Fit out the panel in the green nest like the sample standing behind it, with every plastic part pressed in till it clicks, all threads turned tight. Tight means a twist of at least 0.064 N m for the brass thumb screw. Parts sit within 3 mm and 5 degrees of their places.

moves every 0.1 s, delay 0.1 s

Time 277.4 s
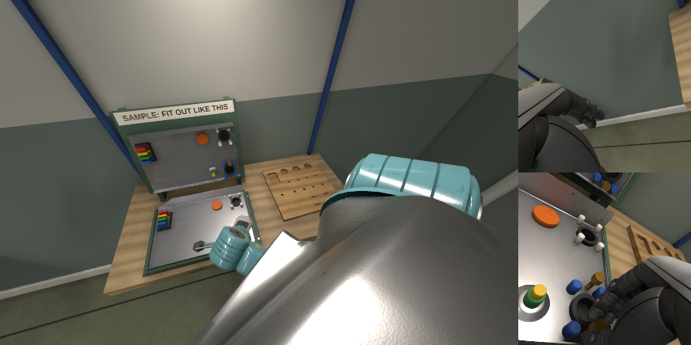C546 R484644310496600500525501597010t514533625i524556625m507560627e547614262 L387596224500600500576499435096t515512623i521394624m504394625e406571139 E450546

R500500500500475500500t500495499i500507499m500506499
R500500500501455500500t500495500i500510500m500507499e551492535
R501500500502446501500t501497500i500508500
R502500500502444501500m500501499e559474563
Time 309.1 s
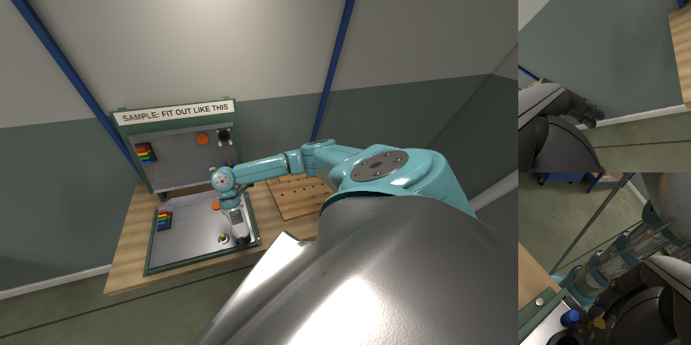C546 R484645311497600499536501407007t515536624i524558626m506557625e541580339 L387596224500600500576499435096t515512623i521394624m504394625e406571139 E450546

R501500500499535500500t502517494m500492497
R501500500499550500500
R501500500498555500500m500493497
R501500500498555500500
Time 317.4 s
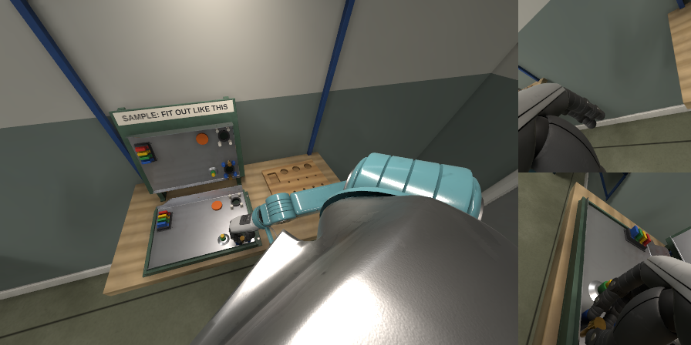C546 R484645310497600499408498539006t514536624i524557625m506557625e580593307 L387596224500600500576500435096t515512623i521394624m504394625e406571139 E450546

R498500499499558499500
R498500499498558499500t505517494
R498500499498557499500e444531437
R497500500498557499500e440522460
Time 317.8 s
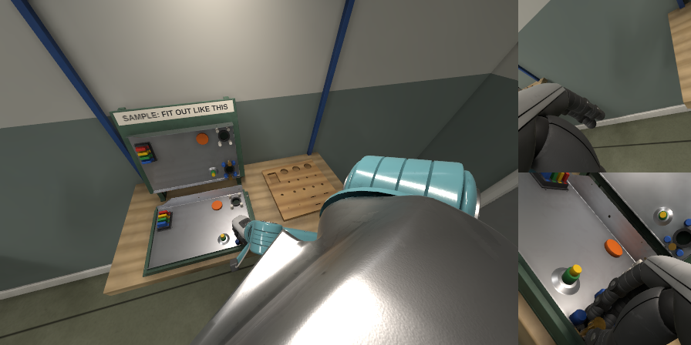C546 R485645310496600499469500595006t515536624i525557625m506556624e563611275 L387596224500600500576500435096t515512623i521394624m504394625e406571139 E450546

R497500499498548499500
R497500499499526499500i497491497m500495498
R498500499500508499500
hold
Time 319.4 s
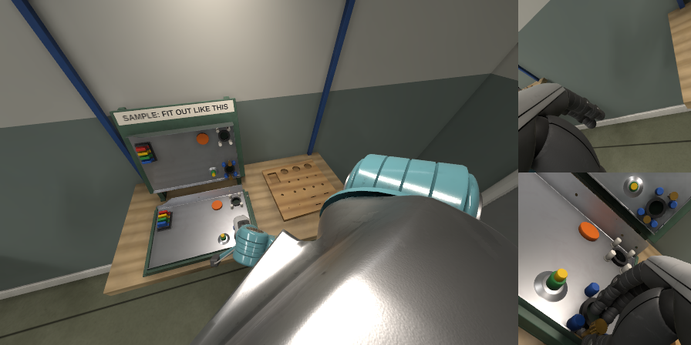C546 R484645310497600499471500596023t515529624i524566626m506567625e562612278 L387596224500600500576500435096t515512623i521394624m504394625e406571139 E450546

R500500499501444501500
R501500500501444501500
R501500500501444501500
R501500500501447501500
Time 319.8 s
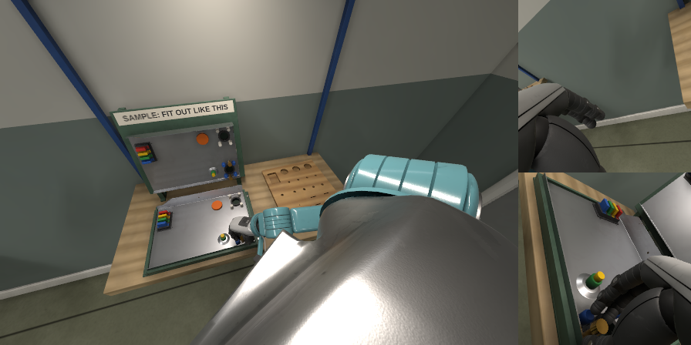C546 R484646310497600500410498543023t515528624i524566626m506566625e579594307 L387596224500600500576499435096t515512623i521394624m504394625e406571139 E450546

R501500501501452501500
R501500502501456500500
R500499503501458500500
R500499504501460500500
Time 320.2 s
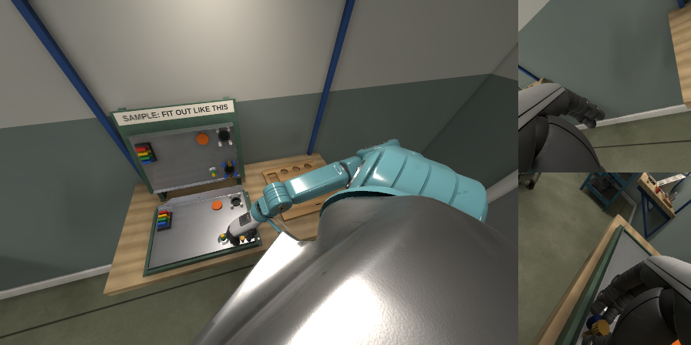C546 R485646310497600500405498467023t515528624i524566626m506566625e574572333 L387596224500600500576499435096t515512623i521394624m504394625e406571139 E450546

R499500503501460500500
R499500501500456500500
R499499500500450501500
R499499500501446501500
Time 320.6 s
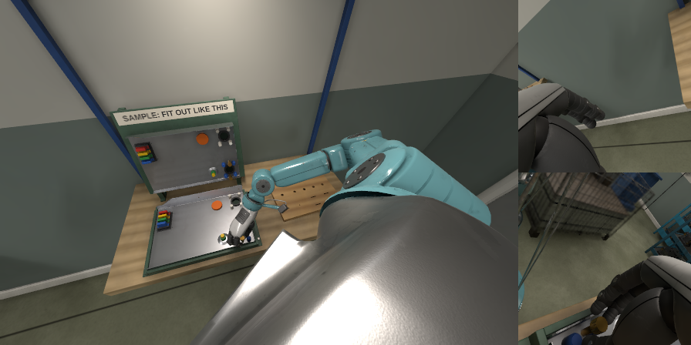C546 R485646311497600500437498422023t515528624i524566626m506566625e567572337 L387596224500600500576500435096t515512623i521394624m504394625e406571139 E450546

R499499499501445501500
R498499500502445500500
R499500500502446500500
R499500501502462500500
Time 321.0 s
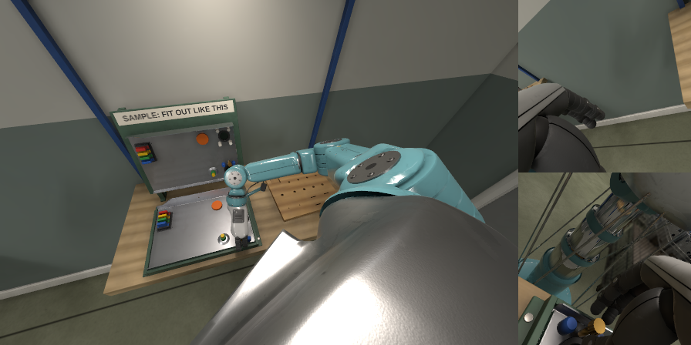C546 R484645311496600499513499401023t515528624i524566626m506566625e550579339 L387596224500600500576499435096t515512623i521394624m504394625e406571139 E450546

hold
R500500500501497499500
hold
hold
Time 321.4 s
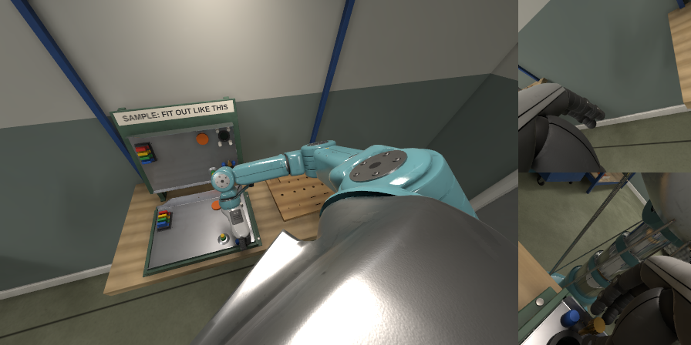C546 R484645311497600499536500407023t515528624i524566626m506566625e541581339 L387596224500600500576500435096t515512623i521394624m504394625e406571139 E450546

R500501500t500501500i500496499m500499500
Rt500504500i500493499m500496500
Rm500496500
Rt500504500i500495500m500496500
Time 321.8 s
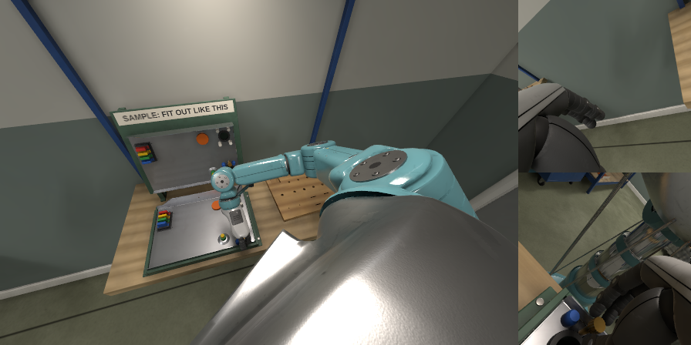C546 R484645311497600499536500407015t515531624i524560625m506563625e541581339 L387596224500600500576499435096t515512623i521394624m504394625e406571139 E450546

Rt500503500i500496500m500495500
Rt500503500i500501500
Rt500504500m500495500
Rt500501500i499498500m500499500
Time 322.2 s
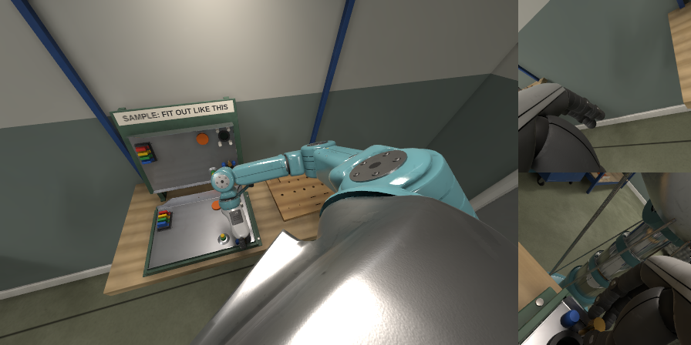C546 R484645311497600499536500407011t515534624i524560625m506558626e541581339 L387596224500600500576499435096t515512623i521394624m504394625e406571139 E450546

Rt501507498i499494499m500497498
Rt502514495i498491497m500494496
R500500500500502500500t501513496
R500500500499519500500t501511496i499494498m499495498e516495502
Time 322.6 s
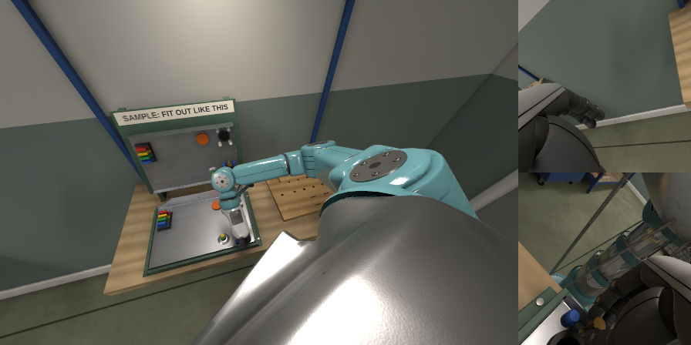C546 R484645311497600499535500406008t515535624i524558625m507558625e541581339 L387596224500600500576499435096t515512623i521394624m504394625e406571139 E450546

R501500500499541500500
R501500500498553500500
R501500499498555500500i499493498
R501500499498554500500t503513496m500495498
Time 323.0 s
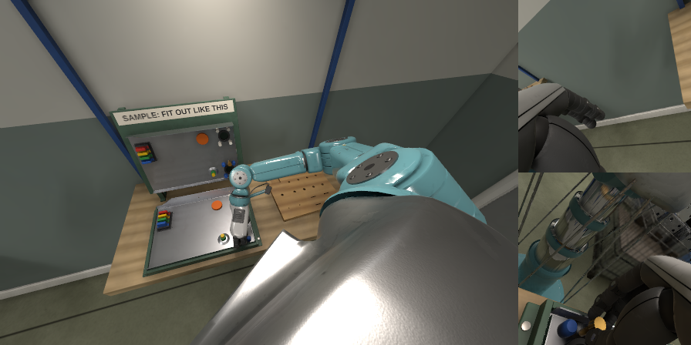C546 R484645311497600500466499406007t514535624i524558625m506557624e558576338 L387596224500600500576500435096t515512623i521394624m504394625e406571139 E450546

R501500499498553500500t503515495i498492497m500494497
R501500499499549500500t503516494
R500500498499545500500t503516494i498491497m500493497e527499486
R500500497498542501500e527515475
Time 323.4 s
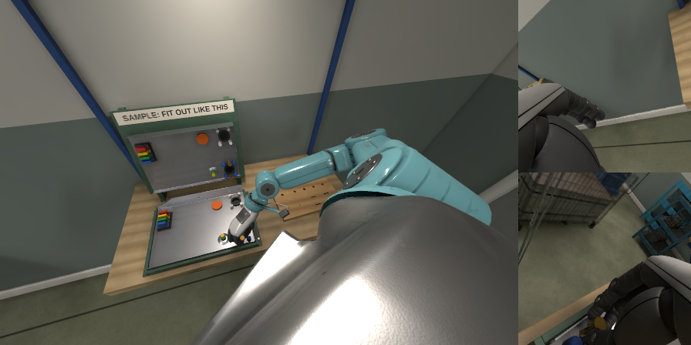C546 R485645311498600500416498446006t514536623i524558625m506557624e569571336 L387596224500600500576499435096t515512623i521394624m504394625e406571139 E450546

R500500497498543501500
R499500497498544500500e521533459
R498500498499547500500
R499500498499552500500
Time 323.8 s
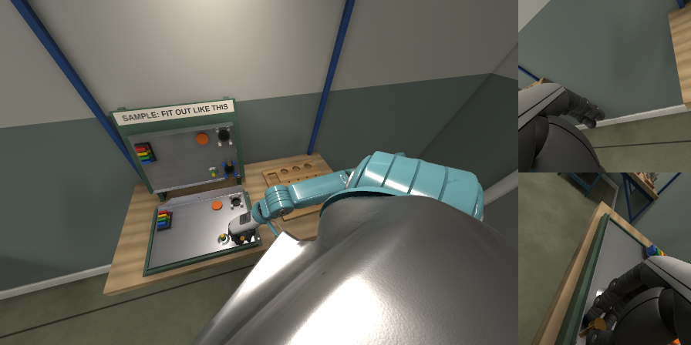C546 R484645310497600498400497506006t513535624i524556625m506556624e579580324 L387595224500600500576500435096t515512623i521394624m504394625e406571139 E450546

R499500499499557500500t506517494
R499500499499558499500
R499500499498558499500
R498500499498557499500e449534430
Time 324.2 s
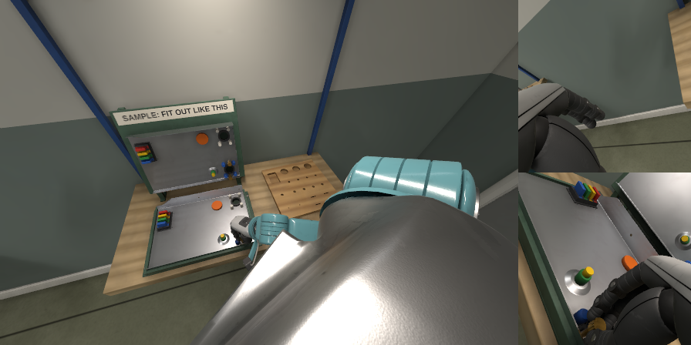C546 R484645310496600499436499577006t514535624i524556625m506556624e577602291 L387595224500600500576500435096t515512623i521394624m504394625e406571139 E450546

R498500499498557499500e444524456
R498500499499557499500e440518469
R498499499499546499500
R498499499499525499500
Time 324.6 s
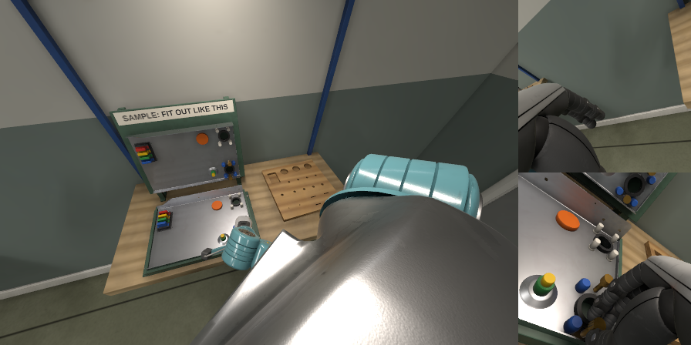C546 R484645310496600499519501598006t514535624i524556625m506556624e550614267 L387596224500600500576499435096t515512623i521394624m504394625e406571139 E450546

hold
Ri497491496
hold
Rt503510497i499495498m500497499
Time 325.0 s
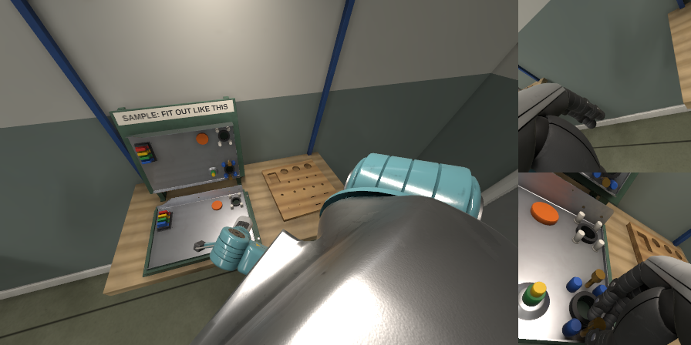C546 R484645310496600499526502596006t514535624i524557625m506556624e548615265 L387595224500600500576500435096t515512623i521394624m504394625e406571139 E450546

R498500499500499500500t500501500i501499500m500499500
Rt500499500i501500500m500501500
R498500500500499500500t500499500i500501500m500502500
R498500500500498500500t500498500i500502500m500502500
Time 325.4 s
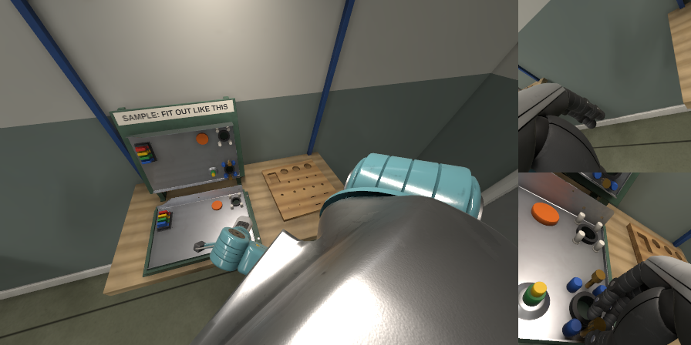C546 R484645310496600500526501597009t514533624i525558626m506557625e548615265 L387595224500600500576500435096t515512623i521394624m504394625e406571139 E450546

R499500499500497500500t500498500i500503500m500503500
R500500499500487500500t501494500i500508500m500507500
R500500500501467500500t501495500m501507500e538493527
R501500500501451500500t501497500i499504500
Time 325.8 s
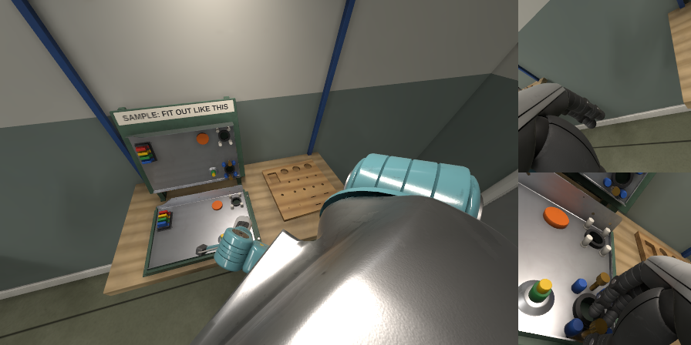C546 R484645310496600500502500600021t514528624i525564625m506565625e556613271 L387596224501600500576499435096t515512623i521394624m504394625e406571139 E450546

R502500500501444500500m500501500
R501500500502443500500e553467567
R500500499502443501500
R500500499501443501500
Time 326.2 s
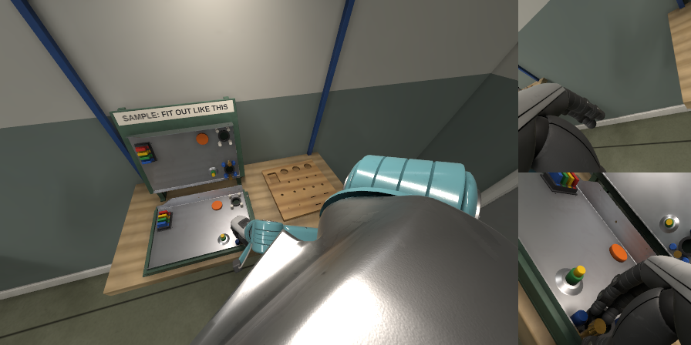C546 R484645310497600500435498576023t514527624i524565625m506566625e573605289 L387596224500600500576499435096t515512623i521394624m504394625e406571139 E450546

R500500500501443500500
R501500501501446500500
R501500502500451501500
R501500503500455501500
